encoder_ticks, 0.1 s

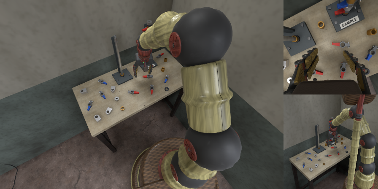R joints -2 9 28 96 -1 38 8, 618 19 808, 17 0 -99, -10 -100 -1, 80. Torso joints 25. Base. Camera 43 175 1501, 51 -13 -85, -25 -97 0
2024,2153,2362,3135,2037,2476,2144,80,25,0,0,2048

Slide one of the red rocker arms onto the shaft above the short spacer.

2066,2202,2350,3089,2037,2526,2160,90,25,0,0,2048
